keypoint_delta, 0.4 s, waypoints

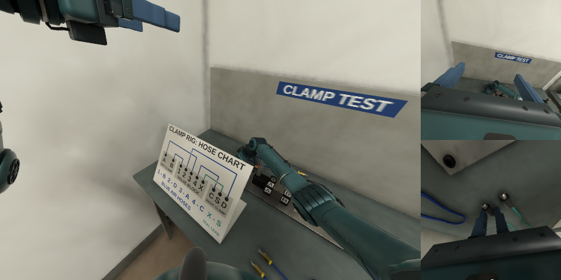R 152 563 570, -28 89 37, -78 1 -63, 18. L -103 -23 317, 66 18 73, 74 3 -67, 110. Base. Camera 578, 0 58 81, 100 0 0

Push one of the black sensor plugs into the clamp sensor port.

R500499500488500490516500513 L501500500 B500500500
